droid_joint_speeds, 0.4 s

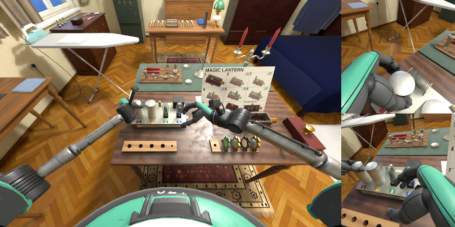R joints 18 57 -44 123 39 -33 76, 400 -62 211, 1 74 -67, 100 -2 -1, 52, tips 15 13 124, 24 80 125, 6 80 125, -10 40 66, -21 39 60. L joints 23 36 -45 101 -10 -70 128, 541 195 147, 60 -31 -74, -46 -89 -1, 49, tips 17 -8 125, 24 -71 126, 6 -72 125, -10 -42 58, -21 -41 53. Torso joints 368. Base. Head 0 50. Camera 65 0 645, 64 0 -77, 0 -100 0

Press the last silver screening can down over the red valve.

[0.00, -0.01, -0.01, -0.01, 0.00, 0.00, -0.01, 0.46, 0.000, 0.000, 0.000, 0.000, 0.000, 0.000, 0.000, 0.000, 0.000, 0.000, 0.000, 0.000, 0.000, 0.000, 0.000, 0.03, 0.02, -0.03, 0.02, 0.02, -0.02, 0.01, 0.47, -0.002, 0.026, 0.001, 0.001, -0.017, 0.003, -0.001, -0.015, 0.003, 0.000, -0.002, -0.005, 0.000, 0.000, 0.000, 0.003, 0.000, 0.000, 0.000, 0.00, 0.00]
